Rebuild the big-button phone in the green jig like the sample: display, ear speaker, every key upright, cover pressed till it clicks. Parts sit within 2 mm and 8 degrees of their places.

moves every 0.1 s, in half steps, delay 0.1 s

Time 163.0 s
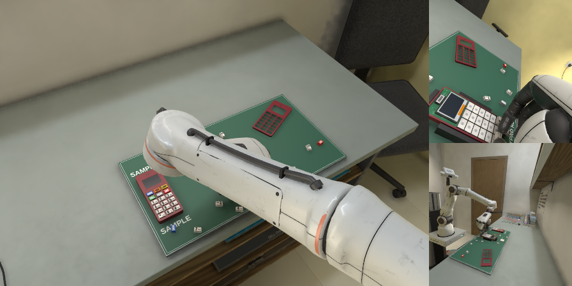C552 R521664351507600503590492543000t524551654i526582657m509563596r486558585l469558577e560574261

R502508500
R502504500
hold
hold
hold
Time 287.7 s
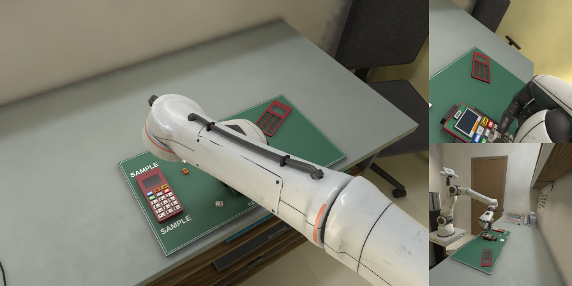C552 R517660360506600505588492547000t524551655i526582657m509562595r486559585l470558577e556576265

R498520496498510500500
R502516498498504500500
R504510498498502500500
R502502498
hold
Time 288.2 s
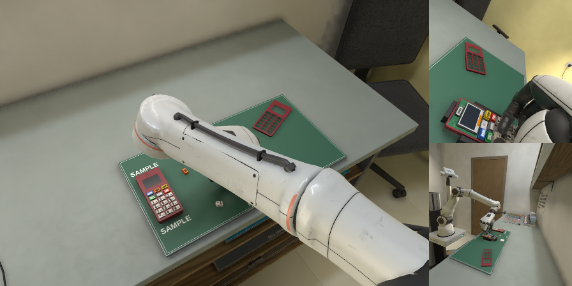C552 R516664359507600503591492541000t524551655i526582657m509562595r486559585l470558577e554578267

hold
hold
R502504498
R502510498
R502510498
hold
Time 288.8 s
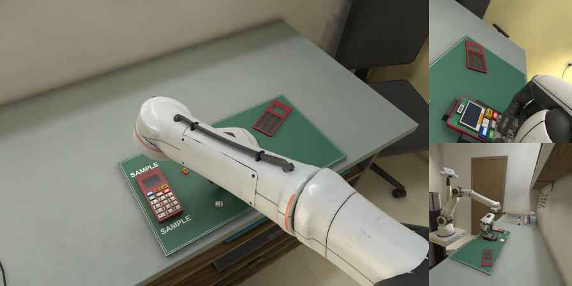C552 R516666359507600503591492541000t524551655i526582657m509562595r486559585l470558577e554578268

hold
hold
R502500500
hold
hold
Rt501502499i500498499
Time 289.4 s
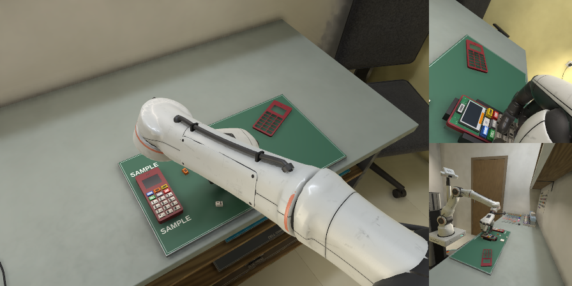C552 R516666359507600503591492541000t524551655i526581657m509562595r486559585l470558577e554578268

Rt500501500i500499500
Rt500499500i500501500
Rt500498500i500502500
Rt500497500i500503500
Rt500499500
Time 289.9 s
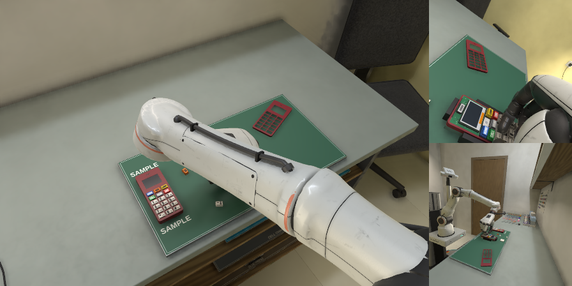C552 R516666359507600503591492541002t524549655i526583657m509562595r486559585l470558577e554578268

Rm500500501r500500501l500500501
hold
Ri500501500
hold
Ri499501500
R502496498t500499500i499502500
R502486498
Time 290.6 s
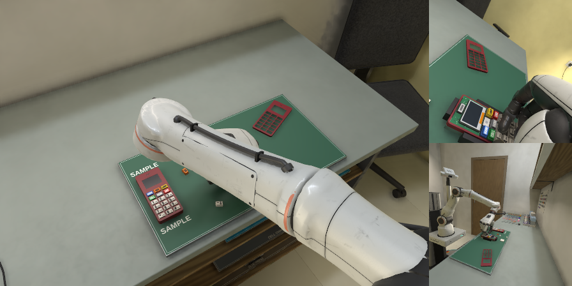C552 R516666359507600503591492541004t524549655i526585657m509562596r486559586l469558578e554578268

R502476500m500500503r500499502l500499501
R496478502500494502500i500499500m500500506r500498504l501498504
R486486505500488500500m499500507r500498504l501498504
R467492513500478500500m499499504r499500503l501499504
R450496521500468500500m500500503r499500503
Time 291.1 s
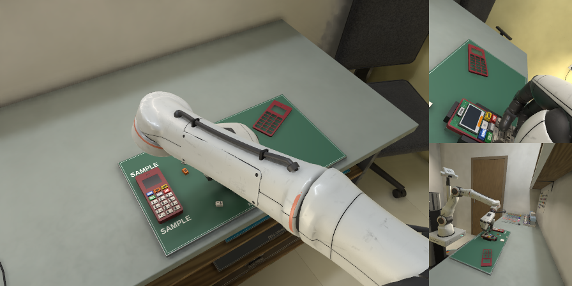C552 R514662360507600503588492547005t524548655i525586657m509562603r486557590l470555582e554578267

R435498529500456500500r500500503l500500502
R423500534502448502500m500501502
R429506531502450502500
R442514526502460502500
R458522518502470504500
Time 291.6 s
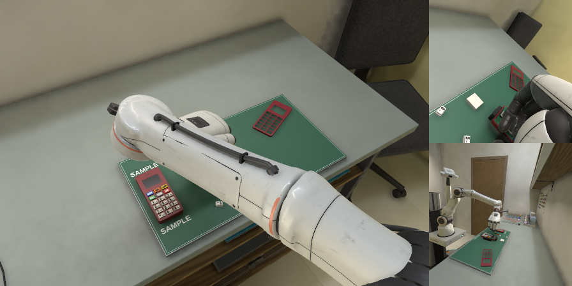C552 R495663368507600505562492578005t524548655i525586657m509562605r486557593l470555584e550580268

R475524511502480504500
R486522505502490504500
R494516503502496504500
R500508500
hold
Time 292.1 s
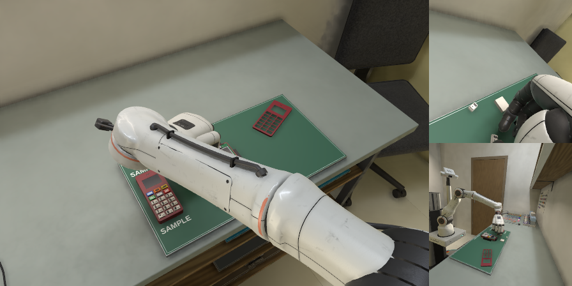C552 R490669371504600506551492585005t524548655i525586657m509562605r486557593l470555584e549581269

hold
hold
R502506500
R502512500
R502512500
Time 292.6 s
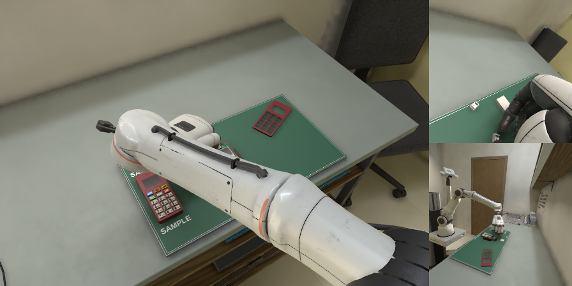C552 R490671371504600507552492585005t524548655i525586657m509562605r486557593l470555584e549581269

R502506500
hold
hold
Rt500501500
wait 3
R504498500t500500499
hold
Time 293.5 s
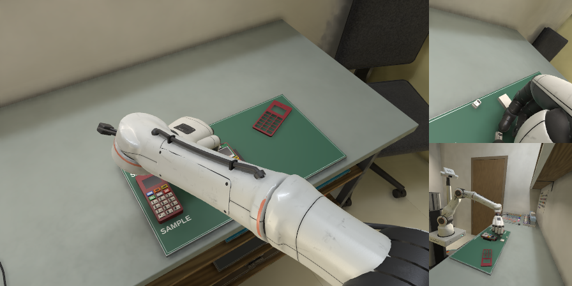C552 R490672371504600507552492585004t524548654i525586657m509562605r486557593l470555584e548581269

R504498500
hold
hold
Rt500502501i500497500
Rt500504501i500495500
Ri501495500
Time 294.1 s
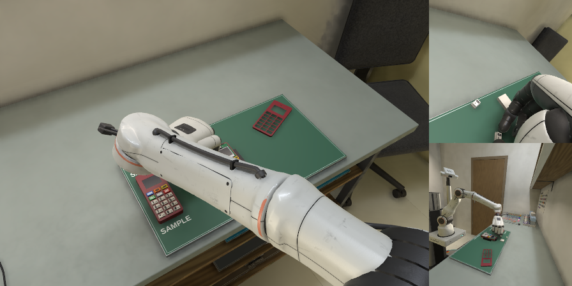C552 R490672371504600507552492585000t524551655i525583657m509562605r486557593l470555584e549581269

Rt500504500i501494500
Rt500500499i500498499
Rt500502498i500497498m500500497r500501497l501501498
Rm500499495r500500496l501501496
Rt501504498i501496498r500500496
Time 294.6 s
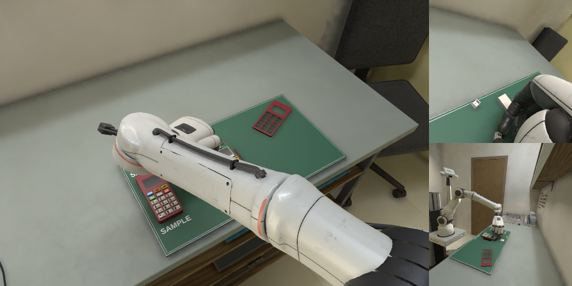C552 R490672371504600507552492585000t524550655i526582657m509562602r486558591l470556582e549581269

Rm500500495r500500496l500500496
hold
Rt500504499m500501497r499501497l500501497
R502496500
R502486500
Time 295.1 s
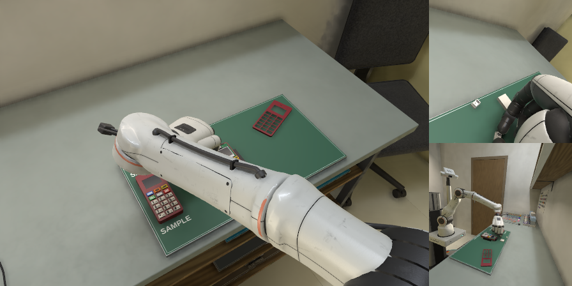C552 R490671371504600507552492585000t525551655i526581657m509562597r486558586l469557577e549581269

R502474498498498500500
R504464498500494500500
R508460497500488500500m500500499r500501499
R514462497500476500500
R520466496500464500500
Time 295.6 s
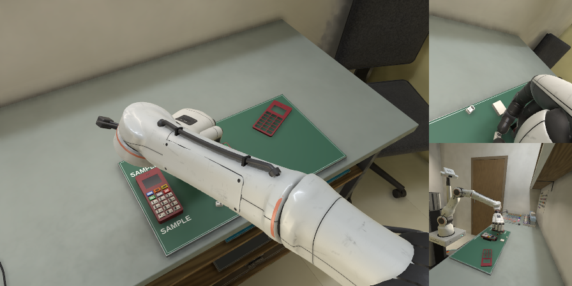C552 R492662370504600507539492592000t525551655i526581657m509562596r486559585l469557577e553577266

R525476493500452500500
R529488491500444500500
R531494491500440502500
R531496491500438502500
R527496493500444502500
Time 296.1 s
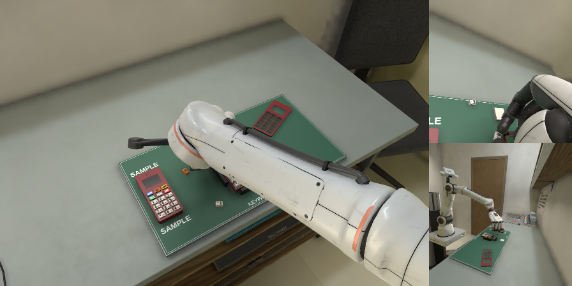C552 R499660368501600507486493599000t525551655i526581657m509562596r486559585l469557577e569571255

R523496494500452504500
R521496494500458504500
R522496496500462502500
R520496496500464502500
R518496496498464502500
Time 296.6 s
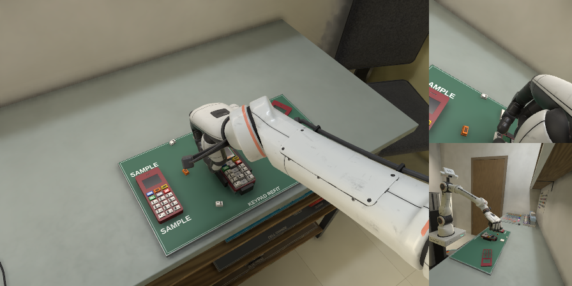C552 R503660367498600507453493588000t525551655i526581657m509562596r486559585l469557577e575569251

R518498496498466502500
R516500496498464502500
R516500494498464502500
R518500494498464502500
R520500494498460502500
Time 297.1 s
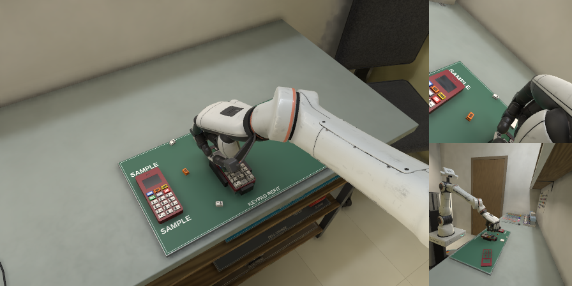C552 R507660366496600505427494568000t525551655i526581657m509562596r486559585l469557577e577569253

R520498494500454502500
R521500494498448500500
R525502491498442500500
R525502491496440502500
R525502491496438500500
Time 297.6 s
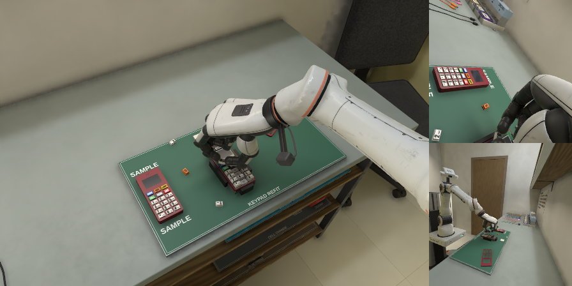C552 R513660363493600503402493518000t525551655i526581657m509562596r486559585l469557577e576571262

R527502491496436500500
R525504489496438500500
R525504489496444498500
R521504492496452498500
R515506492496464498500
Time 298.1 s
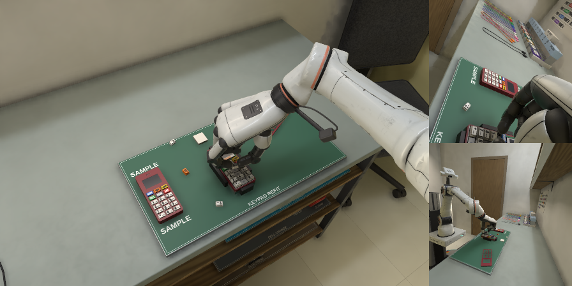C552 R519661361493600500405493471000t525551655i526581657m509562596r486559585l469557577e575577277

R510512495496476498500
R506514495496486498500
R504516496496492498500
R502510498
R502504498
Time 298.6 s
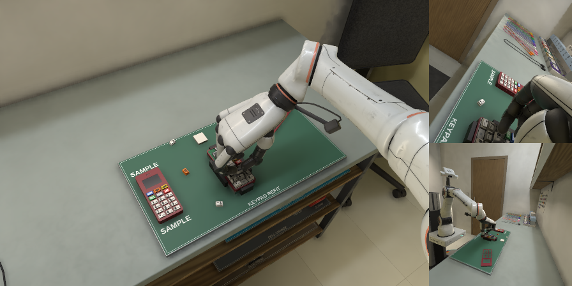C552 R520664361494600497409493459000t525551655i526581657m509562596r486559585l469557577e574580282

hold
hold
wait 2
R500498500
R500498498
R500498498
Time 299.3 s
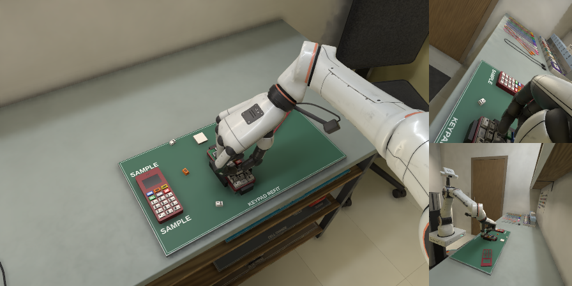C552 R520664360494600497409493459000t525551655i526581657m509562596r486559585l469557577e574580283

R500498498
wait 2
R502500498
R502500498502502500500
R502500498
hold
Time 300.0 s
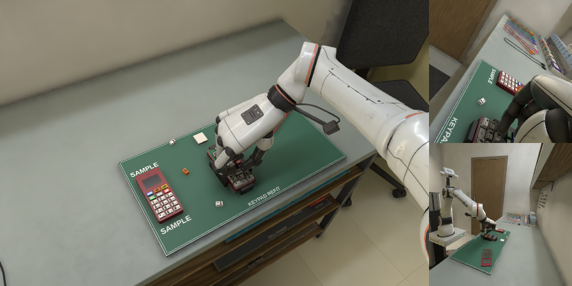C552 R520665361494600498409493460000t525551655i526581657m509562596r486559585l469557577e574580282

hold
hold
hold
R500500496
R500500496500498500500
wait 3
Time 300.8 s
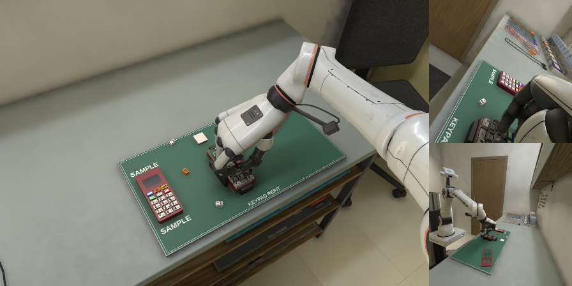C552 R520665360494600497409494459000t525551655i526582657m509562596r486559585l469557577e573580282

Rt500502499i500498499
Rt500501500i500499500
Rt500499500i500501500
Rt500498500i500502500
Rt500497500i500503500
hold
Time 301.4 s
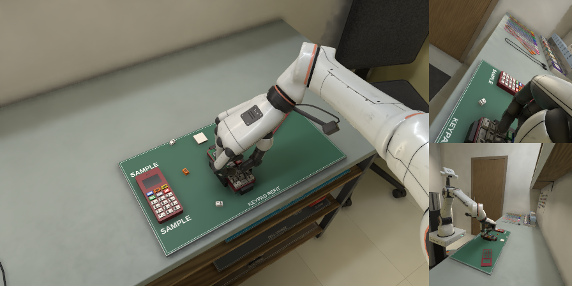C552 R520665360494600497409494459002t524550655i526583657m509562596r486559585l469557577e573580282

hold
Rt500498501
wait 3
R502488498t500497501
R500478498i500501500
R496478500500506500500t501500500m500500502r500499502l500499502
R492488501500512500500t500502499m500500506r500498504
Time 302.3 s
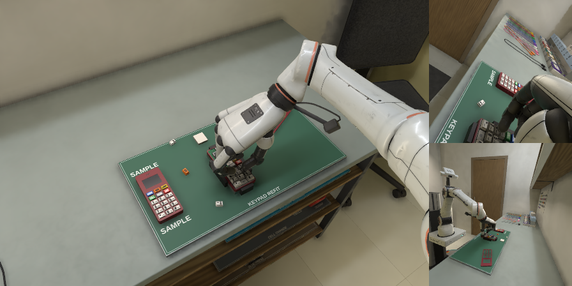C552 R520662360494600497409494460007t524546656i526585657m509562596r486559585l469557577e574579281

R484494500500524502500m500500507r500498505l500500502
R474494501500538502500i499500499m500500506r500499504l501500502
R464494502500552500500r500500503l501500502
R458494502502560500500m500500502r500500503l500500502
R456494502504564502500l500500502
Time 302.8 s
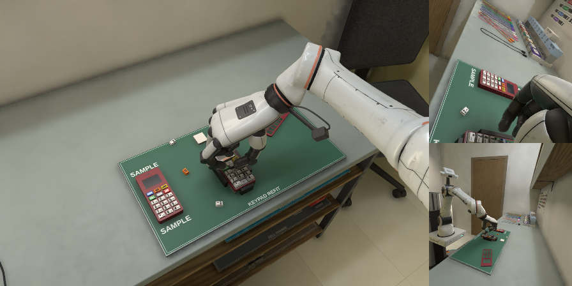C552 R513661361494600498400494492005t524548655i525586657m509562604r486557591l469556581e574575271

R454494503504566502500r500501502l500500502
R456496502504562502500l501500502
R460496502504558502500
R464498502504552502500l501499501
R468498501506546501500l500499501
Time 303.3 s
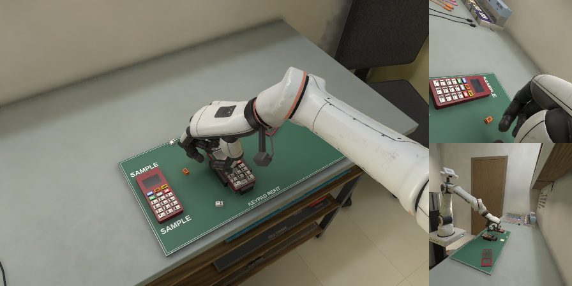C552 R501661363495600501412495547005t524548655i525586657m509562605r486557594l470556583e574570258

R470500499504542500500
R472504499504538500500
R474514501504536502500
R476518500504532502500
R480522500502524500500
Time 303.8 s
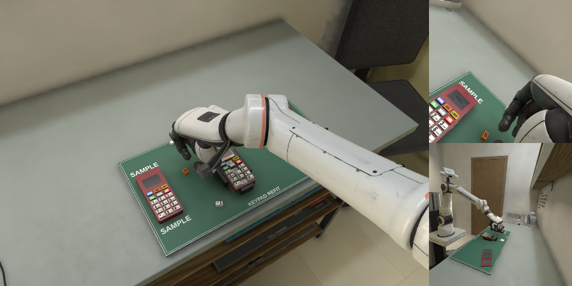C552 R493663364496600505436494576005t524548655i525586657m509562605r486557594l469555584e573570255

R486526499502518500500
R494526501502512500500
R498518498502506500500
R500508500
hold
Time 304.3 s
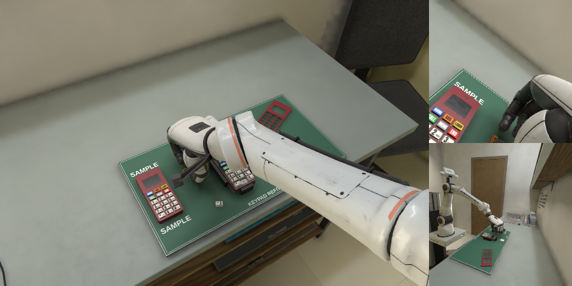C552 R490669364497600506446493584005t524548655i525586657m509562605r486557594l469555584e571570256

hold
hold
R504502498
R504504498
R504508500
R502510500
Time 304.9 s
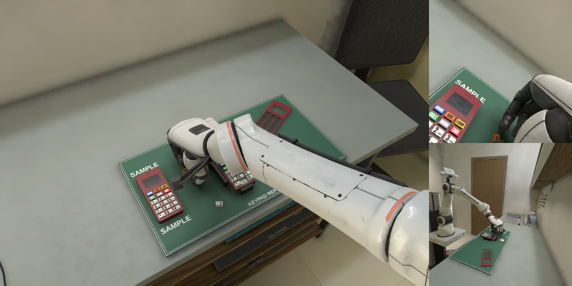C552 R491670364497600506446493584005t524548655i525586657m509562605r486557594l469555584e570571256

R502508500
hold
hold
hold
Rt500505500i501495500
R502500498
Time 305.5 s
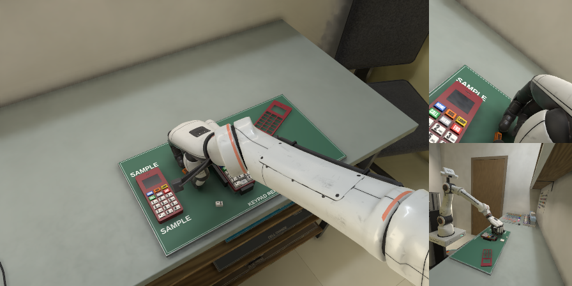C552 R491672364497600506446493584004t524549655i525585657m509562605r486557594l469555584e570571257

Ri501495500
Rt500499500i500499500
Rt500501498i500497498m500500499r500500498l501500499
Rm500500496r500500496l501501496
R502498500t500502499m500500495r500500496
Rm500500495r500500496l501501496
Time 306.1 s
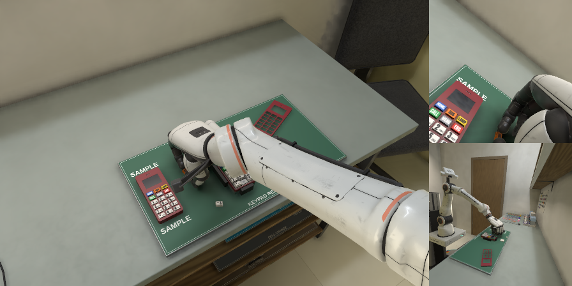C552 R491672364497600506446493584000t524550654i526582656m509562602r486557591l470556582e570571257

Rm500500496r500500496l500501497
Rm500500496r500501496l500501497
hold
R502492498
R502480498
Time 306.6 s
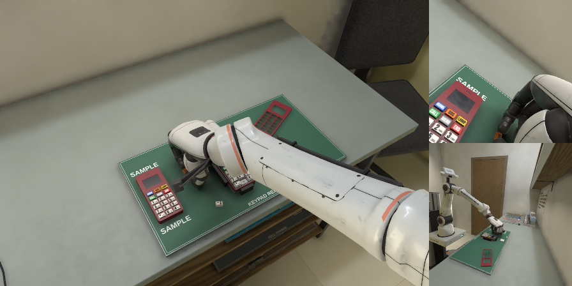C552 R491672364497600506446493584000t524550654i526582656m509562596r486558586l469558577e570571256

R504468500500496500500
R506460501500490500500
R512460503500484500500
R518466502500476500500
R520470504500468500500
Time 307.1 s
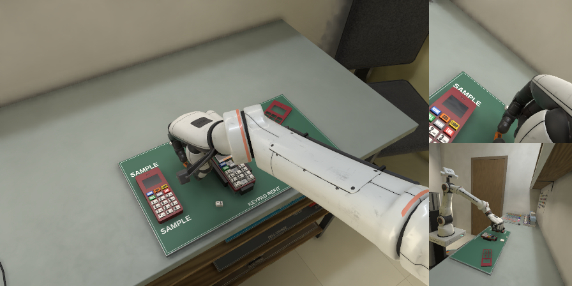C552 R492663364497600506438493578000t524550654i526582656m509562596r486558586l469558577e573570255

R522482504498464500500
R524494504498462500500
R527500505498462500500
R529500507498458502500
R533498507498450502500
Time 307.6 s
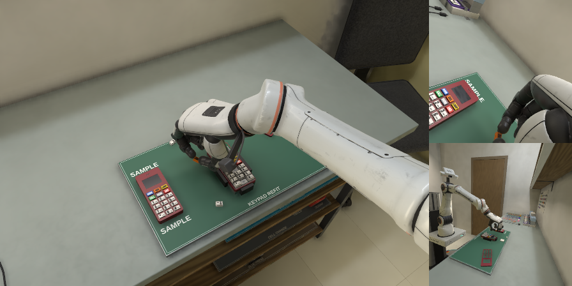C552 R498660365495600505415494552000t524550654i526582656m509562596r486558586l469558577e574571260

R537500506498444500500
R539500508498438500500
R541500508496436500500
R543502508496436498500
R541502506496438498500
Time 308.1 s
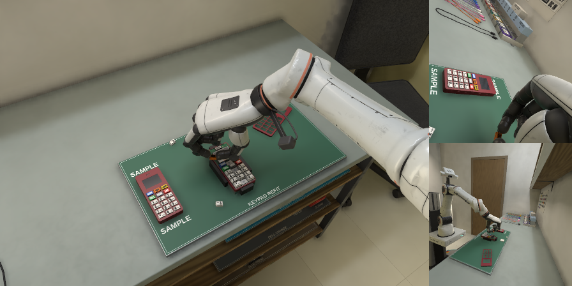C552 R508660367493600502400493500000t524550654i526582656m509562596r486558586l469558577e573577276

R535502505496446498500
R526506503496458498500
R518514500496472496500
R512520501496484496500
R506520499498492498500
